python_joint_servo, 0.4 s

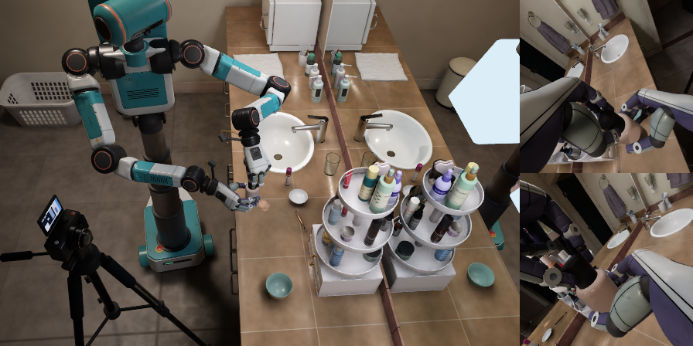R joints 44 -3 -68 73 -151 20 -88, 491 335 383, -17 94 -30, 99 16 -5, 40, tips 15 16 122, 20 70 123, 3 72 123, -13 73 119, -28 67 107. L joints 31 62 -22 121 46 -87 47, 485 331 452, 0 0 -100, -98 -20 0, 23, tips 18 -30 121, 24 -69 123, 6 -68 122, -8 -28 64, -17 -31 56. Torso joints 652. Camera 1401 95 1602, -62 18 -76, 23 97 4
right.servo_j([0.774, -0.059, -1.188, 1.277, -2.631, 0.356, -1.538])
right.gripper.move(0.040)
right.move_thumb(0.015, 0.016, 0.122)
right.move_index(0.020, 0.070, 0.123)
right.move_middle(0.003, 0.072, 0.123)
right.move_ring(-0.013, 0.073, 0.119)
right.move_little(-0.028, 0.067, 0.107)
left.servo_j([0.549, 1.085, -0.388, 2.106, 0.810, -1.523, 0.825])
left.gripper.move(0.023)
left.move_thumb(0.018, -0.030, 0.121)
left.move_index(0.024, -0.069, 0.123)
left.move_middle(0.006, -0.068, 0.122)
left.move_ring(-0.008, -0.028, 0.064)
left.move_little(-0.017, -0.031, 0.056)
torso.move(0.652)

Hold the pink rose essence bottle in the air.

right.servo_j([0.775, -0.056, -1.188, 1.283, -2.631, 0.359, -1.537])
right.gripper.move(0.026)
right.move_thumb(0.018, 0.049, 0.111)
right.move_index(0.020, 0.051, 0.118)
right.move_middle(0.004, 0.062, 0.120)
right.move_ring(-0.012, 0.068, 0.119)
right.move_little(-0.029, 0.066, 0.107)
left.servo_j([0.661, 0.930, -0.482, 2.097, 0.564, -1.894, 1.213])
left.gripper.move(0.008)
left.move_thumb(0.019, -0.048, 0.114)
left.move_index(0.022, -0.060, 0.121)
left.move_middle(0.006, -0.059, 0.119)
left.move_ring(-0.008, -0.029, 0.063)
left.move_little(-0.016, -0.031, 0.057)
